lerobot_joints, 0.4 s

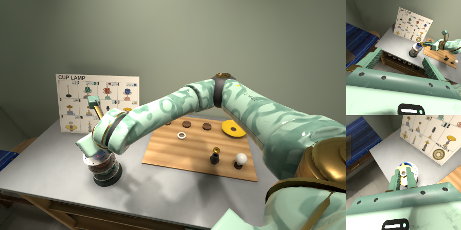R joints 85 34 -88 123 58 -95 -72, 523 -65 243, 75 19 -64, 24 -97 -1, 17. L joints 19 80 33 139 -105 85 -5, 385 278 469, 70 -48 -53, -56 -83 0, 110. Torso joints 333. Base. Head -39 40. Camera 134 -54 598, 59 -48 -64, -63 -78 0
{"right_j1.pos": 85.2, "right_j2.pos": 33.9, "right_j3.pos": -88.5, "right_j4.pos": 123.0, "right_j5.pos": 58.3, "right_j6.pos": -94.5, "right_j7.pos": -71.6, "right_grip.pos": 15, "left_j1.pos": 19.4, "left_j2.pos": 79.6, "left_j3.pos": 32.7, "left_j4.pos": 139.0, "left_j5.pos": -104.5, "left_j6.pos": 85.0, "left_j7.pos": -4.8, "left_grip.pos": 100, "t1.pos": 332.6, "forward.pos": 0.0, "left.pos": 0.0, "turn_left.pos": 0.0, "pan.pos": -39.1, "tilt.pos": 40.0}

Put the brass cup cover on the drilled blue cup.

{"right_j1.pos": 85.7, "right_j2.pos": 31.5, "right_j3.pos": -87.9, "right_j4.pos": 115.8, "right_j5.pos": 57.3, "right_j6.pos": -89.6, "right_j7.pos": -76.7, "right_grip.pos": 0, "left_j1.pos": 19.4, "left_j2.pos": 79.6, "left_j3.pos": 32.7, "left_j4.pos": 139.0, "left_j5.pos": -104.5, "left_j6.pos": 85.0, "left_j7.pos": -4.8, "left_grip.pos": 100, "t1.pos": 332.6, "forward.pos": 0.0, "left.pos": 0.1, "turn_left.pos": 0.0, "pan.pos": -39.0, "tilt.pos": 40.0}
